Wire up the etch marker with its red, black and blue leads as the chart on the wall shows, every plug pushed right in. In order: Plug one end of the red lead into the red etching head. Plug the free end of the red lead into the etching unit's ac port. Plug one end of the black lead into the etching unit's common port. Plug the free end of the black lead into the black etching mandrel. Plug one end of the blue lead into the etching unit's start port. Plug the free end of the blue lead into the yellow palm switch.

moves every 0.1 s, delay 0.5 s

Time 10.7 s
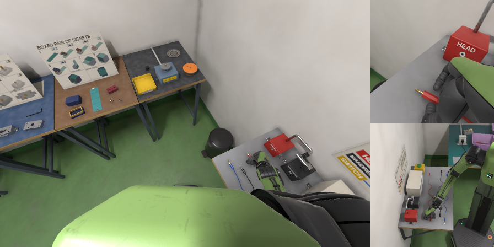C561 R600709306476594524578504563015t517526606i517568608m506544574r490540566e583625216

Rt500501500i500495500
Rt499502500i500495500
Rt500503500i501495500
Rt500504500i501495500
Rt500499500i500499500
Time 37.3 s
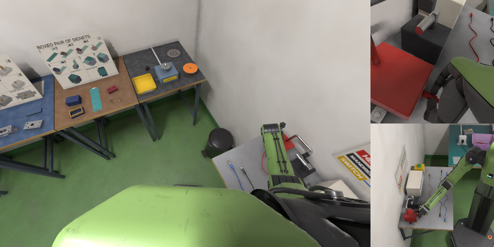C561 R622700314513595530545521413003t517533607i519557609m506545563r490543555e583625257

R505457519503505496500m500501504r500500504
R508456522503505496500r500500503
R512457523503504496500m500500502
R516460523503504497500m500500501
R517466520503503497500
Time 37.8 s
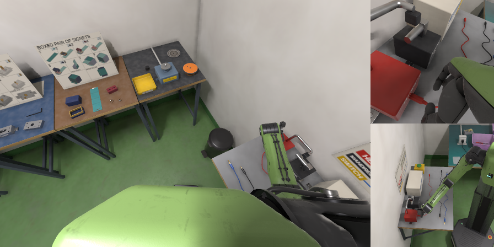C561 R618691312516594530545520413016t517525606i517568608m506543570r490540561e584626250

R517474517503502497500
R516482513502501498500
R512487509501501499500
R507493504501501499500
hold
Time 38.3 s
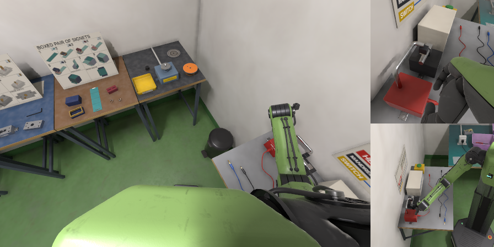C561 R623668323525591534540522411016t518525606i517569608m506544574r490541566e589621259

hold
hold
hold
B500500495
B500500486
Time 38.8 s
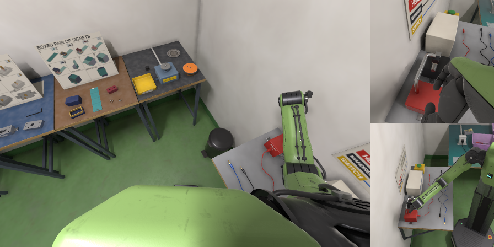C561 R630658330528589536538524411016t518525606i517569608m506544574r490541566e592617265

B500500475
B500500465
B500500455
R500500499 B500500447
R500500499 B500500440
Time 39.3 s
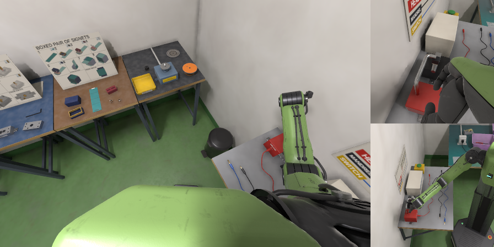C561 R631658330529589536538524411016t518525606i517569608m506544574r490541566e592617265

B500500434
B500500428
B500500424
B500500421
B500500420
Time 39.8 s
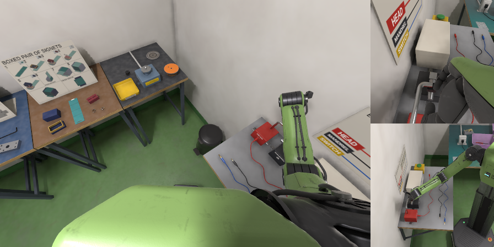C561 R631658329529589536538524411016t518525606i517569608m506544574r490541566e591617266

B500500419
R500499499 B500500421
B500500423
B500500426
R500500500 B500500432
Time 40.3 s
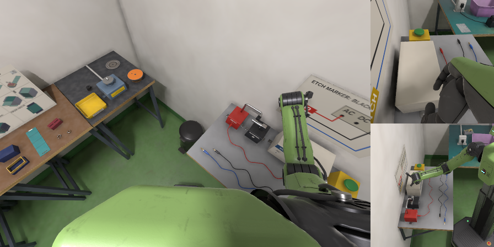C561 R631658329529589536538524411016t518525606i517569608m506544574r490541566e590617267

B500500438
B500500445
B500500454
R499499500 B500500463
B500500473
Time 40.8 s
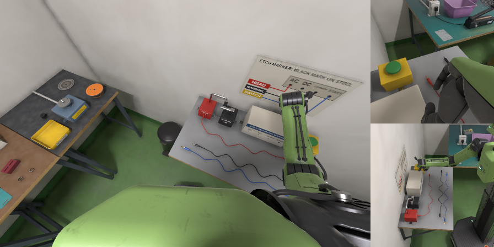C561 R631658329529589536538524411016t518525606i517569608m506544574r490541566e591617267

B500500483
R499500501 B500500492
hold
hold
R500500500
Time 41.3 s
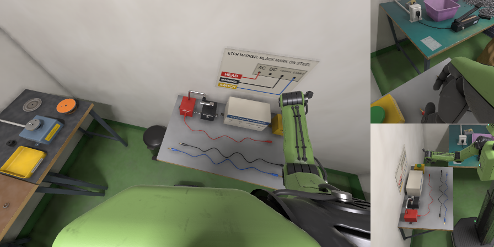C561 R631658330529589536538524411016t518525606i517569608m506544574r490541566e591617266

R500503500e500503500
R500508500e500509500
R500515500e500515500
R500521500e500520500
R500526500e499523500
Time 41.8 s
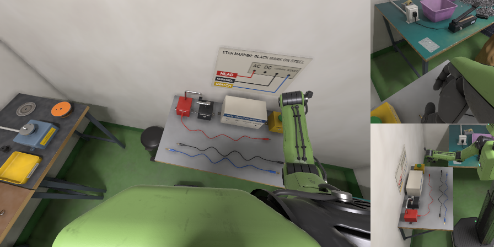C561 R631658330528589536538524411016t518525606i517569608m506544574r490541566e592617265

R499526500e499523500
R499524500e499522500
R500522500e500521500
R500521500e500521500
R500520500e500521500
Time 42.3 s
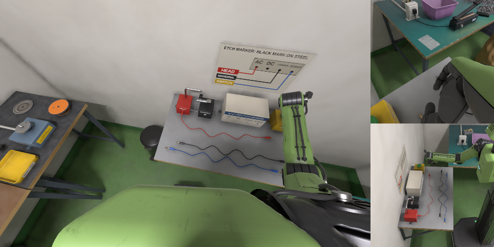C561 R631659330528589536538524411016t518525606i517569608m506544574r490541566e592615265

R500521500e500521500
R500522500e500521500
R500522500e500521500
R499520500e500521500
R499521500e500521500
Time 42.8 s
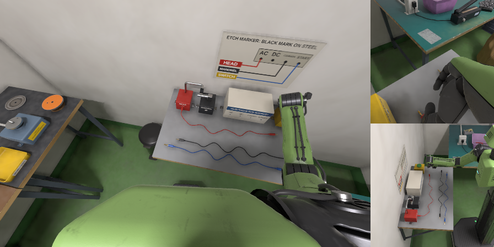C561 R631660330528589537538525411016t518525606i517569608m506544574r490541566e592616265

R500519500e500521500
R500515500e501520501
R500507501e501512501
hold
hold
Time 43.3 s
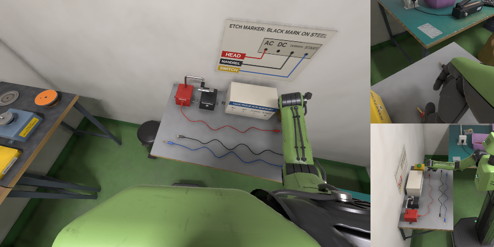C561 R631660329528589537538525411016t518525606i517569608m506544574r490541566e592616265

hold
hold
hold
R500504503499503502500
R501507506498507504500
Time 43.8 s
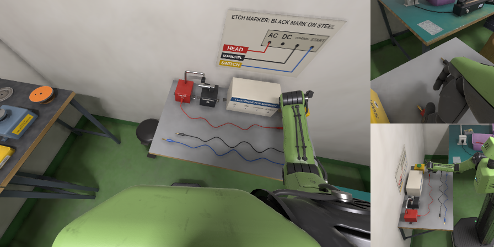C561 R631658330529589536538524411016t518525606i517569608m506544574r490541566e592617265

R502508509497510505500
R501508509496512506500
R500507508496512506500
R499506506497510505500
R499504504498507503500
R499502502498505503500
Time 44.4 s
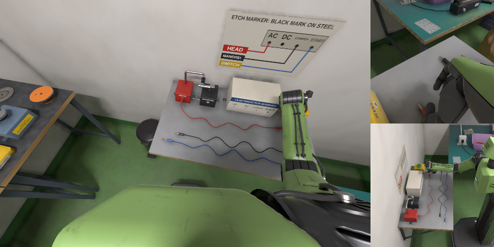C561 R631660331528590534533524409016t518525606i517569608m506544574r490541566e591616269

R499501501
hold
hold
hold
R492509502499503502500
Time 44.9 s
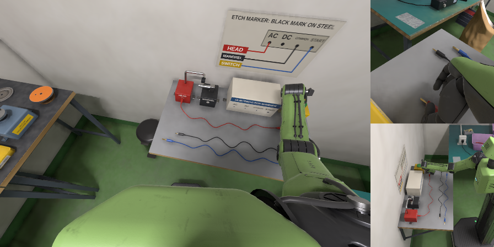C561 R631663334525594522513520403016t518525606i517569608m506544574r490541566e588609282

R485517505498506504500
R488516504
R496511502500501501500
R500508499
R501505500
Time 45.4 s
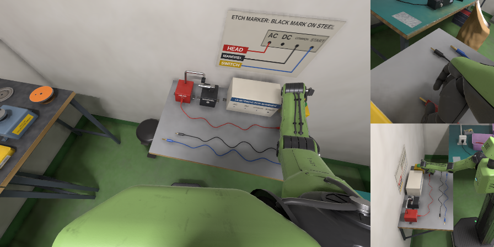C561 R629665335523595520508519402016t518525606i517569608m506544574r490541566e587607285

R501503500
hold
hold
Rt500505500i500496501
hold
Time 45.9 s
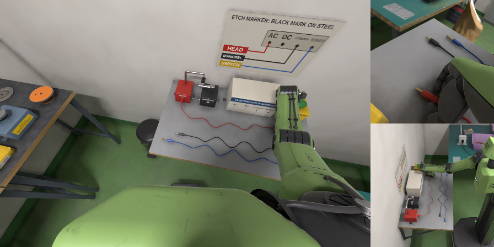C561 R626671336521596518504518402016t518525606i517568607m506544574r490541566e585606288

hold
Rt500502500i501496501
Rt500502500i501495501
hold
Rt500503500i500495500
Rt500503500i500495500
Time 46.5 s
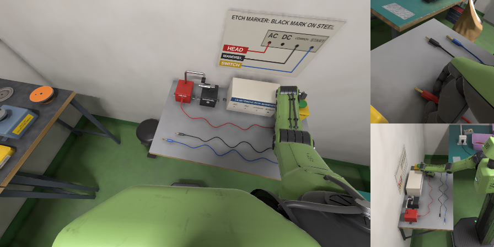C561 R627671335521596518504518402011t518528607i517565607m506544574r490541566e585606289

Rt500503500i500495500
Rt500497500i501495500
Rt500500499i500498499
Rt501505497i501496497m500500498r500500498
Rt501510495i501494495m500500497r500500497
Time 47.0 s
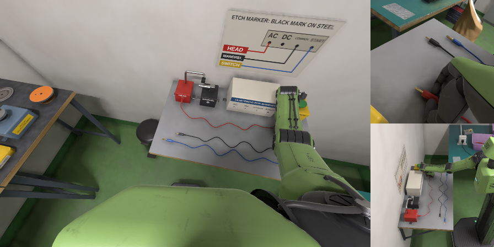C561 R627671335521596518504518402005t518532607i518560608m506544574r490541566e585606289

Rt501510496m500500497
Rt501510496i502492496m500500497r500500497
Rm500500497r500500497
R500501501500500500500m500500497
Ri501491495m500500497r500500497
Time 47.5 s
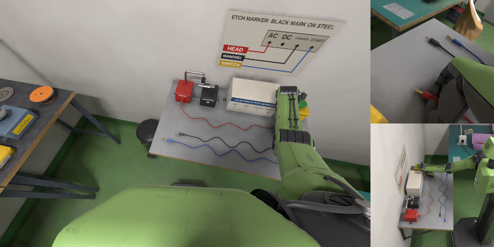C561 R627671335521596518504518402002t517532606i519556608m506544574r490541566e585606288

hold
Ri500491495m500500497r500501497
hold
Rm500500497r500501498
R500499500
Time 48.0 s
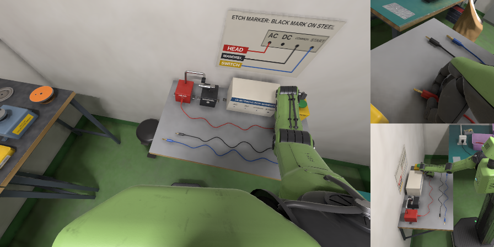C561 R627671335521596518504518402001t518534606i520556608m506544569r490541561e585606289

R499496500
R499490501t501507496i501492495m500501499r500501499
R500484501499500500500t501504498i501495497m500501499
R500481501i501496498
R501480502t500503499
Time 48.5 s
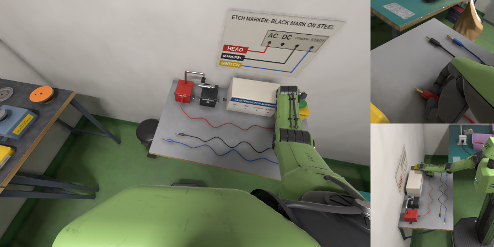C561 R627671336521596518504518402001t518534606i519556608m507544564r490542557e585606288

R501485501500500499500
R500493500
hold
R500500500
hold
